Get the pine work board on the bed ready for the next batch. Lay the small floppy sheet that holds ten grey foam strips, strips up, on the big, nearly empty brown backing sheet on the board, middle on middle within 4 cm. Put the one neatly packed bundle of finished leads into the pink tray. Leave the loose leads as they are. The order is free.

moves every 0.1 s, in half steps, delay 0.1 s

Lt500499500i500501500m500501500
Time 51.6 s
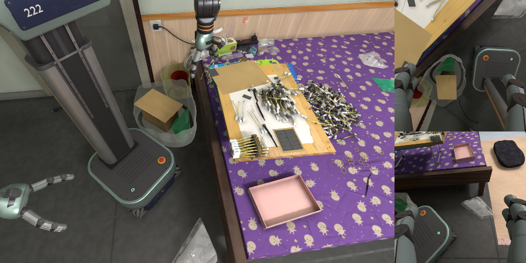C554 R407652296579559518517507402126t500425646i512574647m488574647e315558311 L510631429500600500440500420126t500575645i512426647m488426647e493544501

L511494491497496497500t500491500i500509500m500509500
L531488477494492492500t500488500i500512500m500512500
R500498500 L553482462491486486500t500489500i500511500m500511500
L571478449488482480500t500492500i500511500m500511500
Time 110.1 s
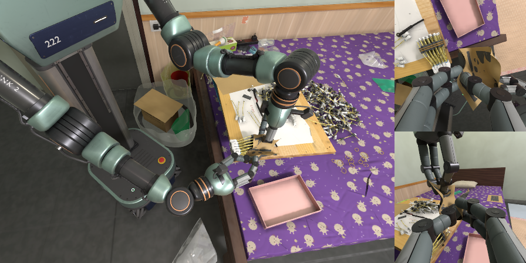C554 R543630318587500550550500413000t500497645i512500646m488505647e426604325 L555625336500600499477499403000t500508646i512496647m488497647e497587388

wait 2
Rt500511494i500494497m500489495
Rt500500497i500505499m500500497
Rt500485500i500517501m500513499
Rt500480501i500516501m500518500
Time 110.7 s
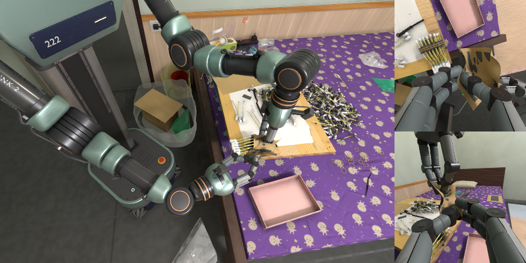C554 R543630318587500550550500413000t500496645i512501645m488505647e426604325 L555625336500600499477499403000t500508646i512496647m488497647e497587388

Rt500480501i500519501m500518501
Rt500490500i500511500m500510500
Rt500497500i500506500m500503500
hold
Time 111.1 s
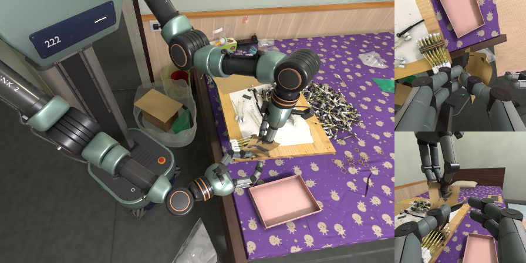C554 R543630318587500550550500413030t500475645i512522646m488523646e426604325 L555625337500600499477499403000t500508646i512496646m488497647e497587388

R496498499
R493500493
R488502486
R484504479
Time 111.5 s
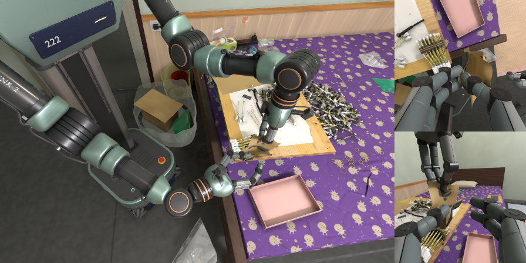C554 R543631317587500550550500413030t500476645i512523646m488523646e426604325 L555625336500600499477499403000t500508646i512496646m488497647e497587388

R477504472
R468502467
R462498467
R458498466
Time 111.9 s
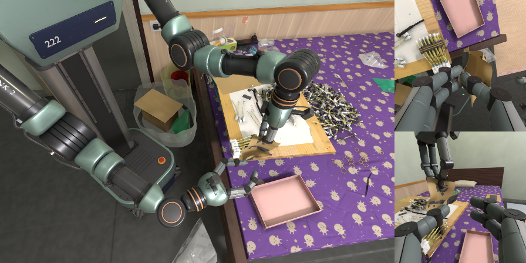C554 R537632310587500550550499413030t500476645i512523646m488523646e422606321 L555625336500600499477499403000t500508646i512496646m488497647e497587388

R468498475
R483498486
hold
hold
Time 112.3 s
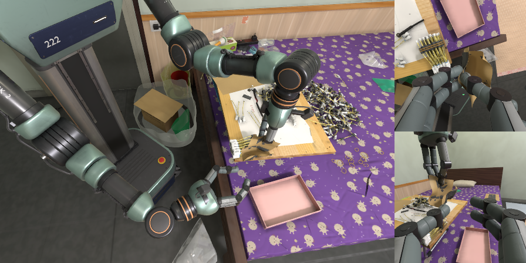C554 R533632306587500550550500413030t500476645i512523646m488523646e419607320 L555625336500600499477499403000t500508646i512496646m488497647e497587388

hold
hold
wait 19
R497500506 L501494496
R499502510 L504490490
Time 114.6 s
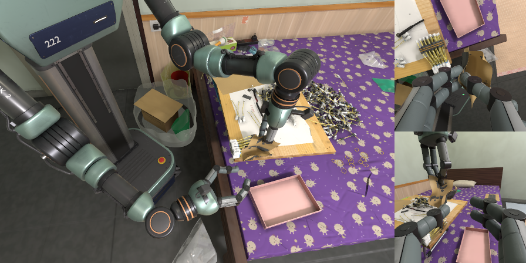C554 R533632307587500550550500413030t500476645i512523646m488523646e419607320 L555625336500600500477500403000t500508646i512496646m488497647e497586388

R502502516 L507486484
R503502517 L508486483
R502502516 L510486484
R500502511 L505490489
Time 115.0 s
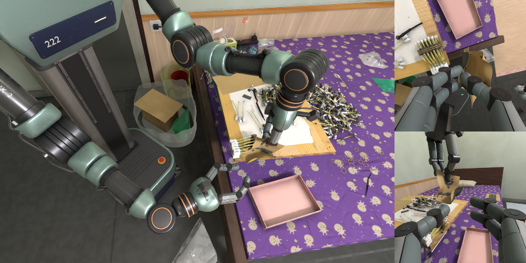C554 R534633310587500550550500413030t500476645i512523646m488523646e419608322 L557622332500600500477500403000t500508646i512496646m488497647e500581385

R499500507
L499494499
R499498501 L499496501
hold
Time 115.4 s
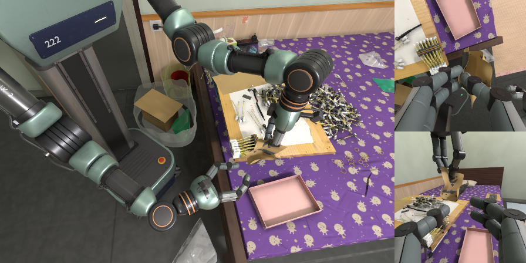C554 R534633310587500550550500413030t500476645i512523646m488523646e419608322 L558621332500600499477499403000t500508646i512496646m488497647e500580385

hold
R507490504511500505500t500504500i500496500m500496500
R519486509522500512500t500505500m500495500
R527484515526500514500t500505500i500496500
R529490519526500514500t500505500i500496500m500495500
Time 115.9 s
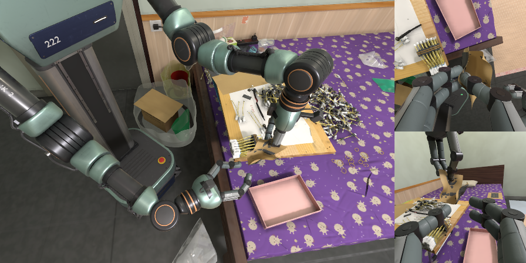C554 R537632311587500550550511414023t500479645i512520646m488520646e422606322 L558621332500600499477499403000t500508646i512496646m488497647e500580385

R527492521520500511500t500501500i500500501m500499500
R526496519514500508500t500504498i500497499m500497499
R524498518t500502500i500497500m500498500
R519498515t500504499i500496499m500497499
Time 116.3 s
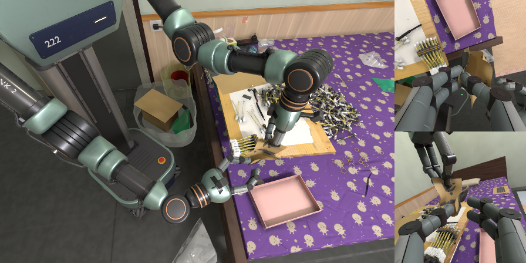C554 R543631315587499550548526416016t500483645i512517646m488516646e427603322 L558622332500600499477499403000t500508646i512496646m488497647e500580385

R513500512t500508497i500494498m500494498
R509500508t500499500i500501500m500501500
Rt500502500i500498500m500499500
Rt500496502i500502501m500502501
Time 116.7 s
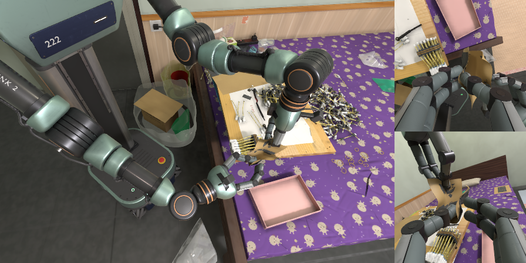C554 R546632317587499550548526416009t500487644i512514645m488514645e430600322 L558622332500600499477499403000t500508646i512496646m488497647e500580385

R497498500501500501500i500501501m500501501
Rt500497501
hold
R497498503t500503500i500496500m500497500
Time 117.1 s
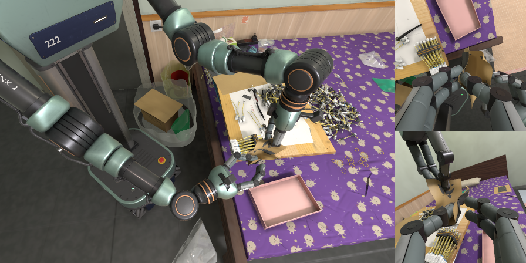C554 R546632317587500550548526416013t500484645i512515647m488515646e430600322 L558622332500600499477499403000t500508646i512496646m488497647e500580385

R496496504t500504500i500495500m500496500
R494496506t500504500i500495500m500496500
R494496506t500504500i500495500m500496500
R496496504t500504500i500495500m500495500
Rt500504500i500495500
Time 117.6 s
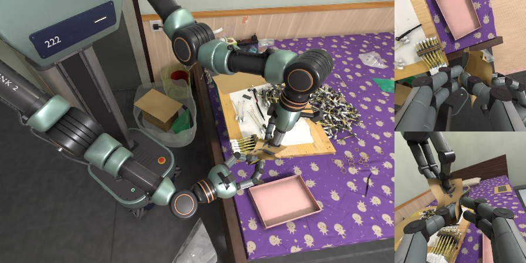C554 R546631318587500550548526416003t500489645i512509647m488510646e429601323 L558622332500600499477499403000t500508646i512496646m488497647e500580385

R497498503t500504500i500495500m500495500
Rt500504500i500494500m500495500
Rt500505500i500494499m500494500
Rt500504500m500493500
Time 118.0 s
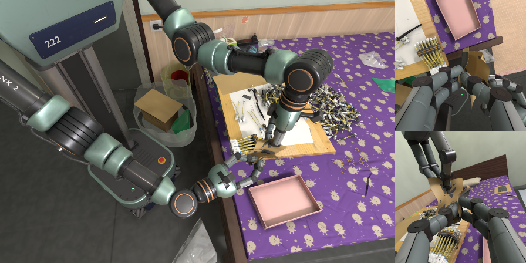C554 R546632318587500550548526416000t500492646i512505648m488507648e429601323 L558622332500600499477499403000t500508646i512496646m488497647e500580385

Rt500505498i500494498m500495498
Rt500511494i500489495m500490495
Rt500517492i500485493m500487493
Rt500518491i500484493m500486493
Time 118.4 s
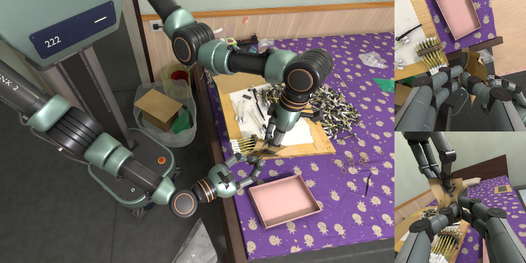C554 R546632318587500550548526416000t500492646i512504648m488505648e429601323 L558622332500600499477499403000t500508646i512496646m488497647e500580385

Ri500485493
hold
R496496502513500507500 L496496502497496500500
R496496502529500516500 L494492503493490499500
R497496503544500526500 L494490503491484497500
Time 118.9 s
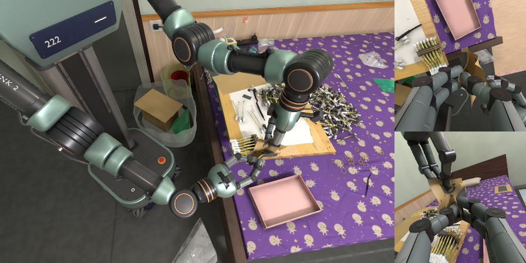C554 R545632318587499550547533418000t500493646i512503648m488505648e429602323 L557621332500600498479498402000t500508646i512496646m488497647e500582385

R499496501557500533500 L493488504489480497500
R499498501565500537500 L493488504487478499500
R497498500566500538500 L493488504486476498500
R496498502566500538500 L492486503486476498500
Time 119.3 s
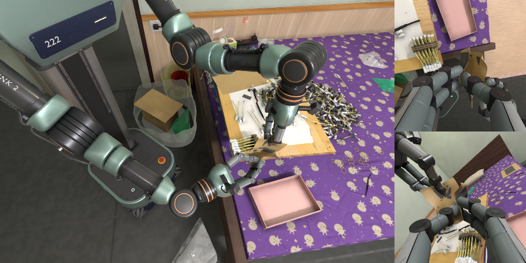C554 R546631318587500550537567436000t500493646i512503648m488505648e429601323 L557620332502600491491491401000t500508646i512496646m488497647e498585387

R496496502565500537500 L490486502487478499500
R497496503566500538500 L492486503487478499500
R499496501565500537500 L492488503487478499500
R499498501546500524500 L493492502490484499500
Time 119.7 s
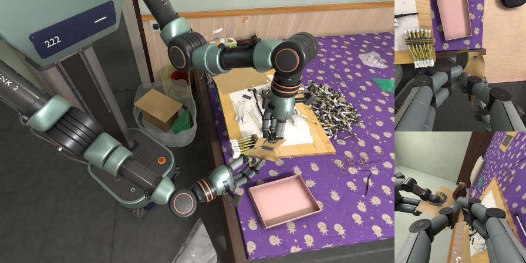C554 R545631318587500550511598481000t500493646i512503648m488505648e429602323 L555617332506598481509481402000t500507646i512496647m488497647e495591391

R499498501520500511500
hold
hold
hold
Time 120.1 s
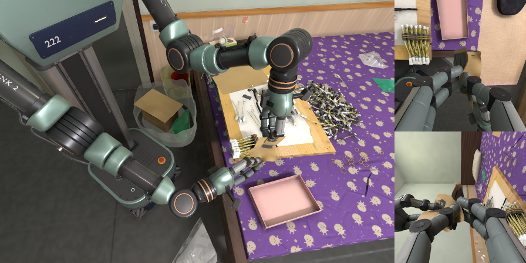C554 R546632318587500550503600495000t500493646i512503648m488505648e429601323 L555616332508597479514478403000t500507646i512496647m488497648e494592391

hold
R497496503527500515500 L494494503494490500500
R496496502552500530500 L493490504489482497500
R496496502565500537500 L493488504486478498500
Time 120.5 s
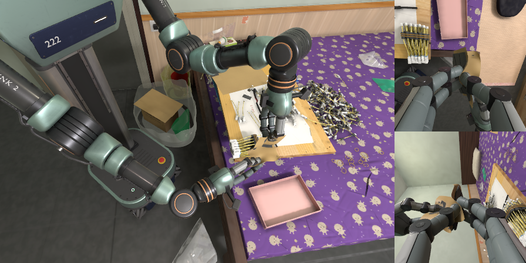C554 R545632318587500550493599513000t500493646i512503648m488505648e429602323 L555616332510597476519475405000t500507646i512496647m488497648e493594392

R499496501566500538500 L492486503486476498500
R499498501566500538500 L490486502487476499500
R499498501565500537500 L490488502487478499500
R497498500565500537500 L493488502486478498500
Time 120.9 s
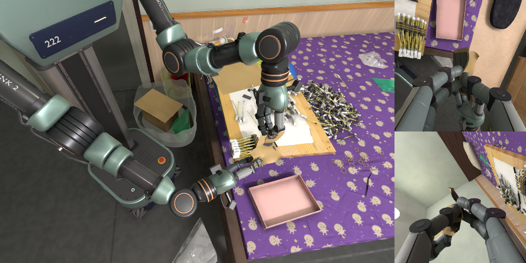C554 R545632318587500550468577555000t500493646i512503648m488505647e429602323 L553613333516594469534465413000t500507646i512496646m488497648e490597394

R497496500559500534500 L493490502487480499500
R499496501550500528500 L493490502490482499500
R497496503537500522500 L493492502493488499500
R499496501520500511500 L496494502496494499500
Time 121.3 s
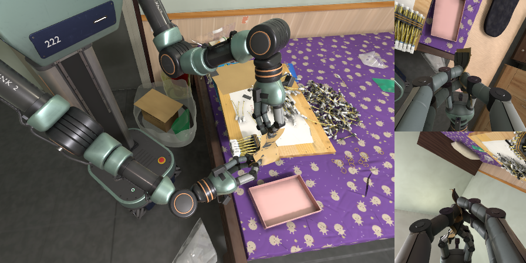C554 R545631318587500550456545577000t500493646i512503648m488505647e429601323 L552612333521591464544459420000t500507646i512496646m488497648e486600395

R499498501507500504500
R499498501
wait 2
L497496503
L499494504
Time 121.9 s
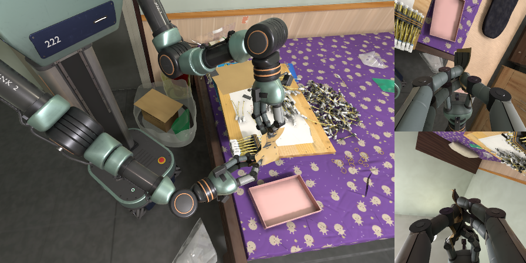C554 R545631318587500550455542579000t500493646i512503648m488505647e429601323 L552611333521591464545458421000t500507646i512496646m488497648e486600395

L500492506
L500490506
L500490506
L500490506
